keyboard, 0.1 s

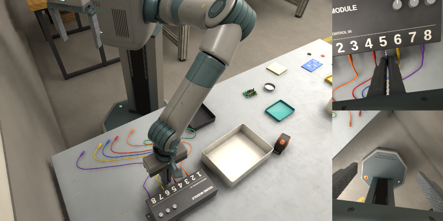R -307 461 751, 0 100 0, -95 0 32, 128. L -7 765 368, 0 100 0, -86 0 -51, 5. Camera 793, -1 74 67, 100 1 0

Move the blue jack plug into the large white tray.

L> x5
